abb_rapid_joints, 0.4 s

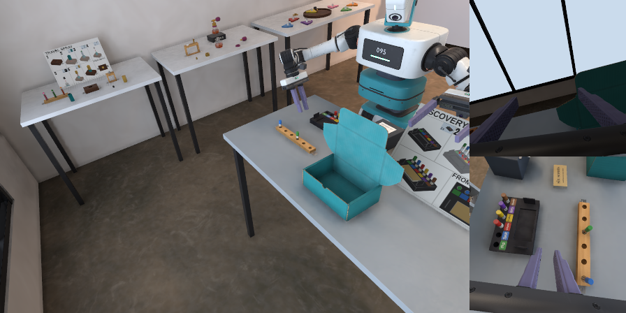R joints 58 46 -45 105 -89 95 -38, 452 -156 98, -1 44 -90, 100 -2 -2, 26. L joints -7 52 49 131 -120 67 4, 481 472 308, 97 3 -23, 0 -99 -12, 128. Torso joints 342. Base. Camera 1302 870 875, -31 -72 -61, -86 49 -14
T_ROB_R: MoveAbsJ [58.4,46.3,-45.0,104.7,-89.0,95.0,-37.9], vmax, fine, tool0;
T_ROB_R: g_MoveTo 25.5;
T_ROB_L: MoveAbsJ [-6.9,51.6,48.7,130.6,-120.3,66.6,3.9], vmax, fine, tool0;
T_ROB_L: g_MoveTo 128.0;
Set_torso [342.1];
Set_base [0.0,0.0,0.0];

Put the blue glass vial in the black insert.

T_ROB_R: MoveAbsJ [65.0,39.7,-47.1,81.6,-92.4,96.4,-51.3], vmax, fine, tool0;
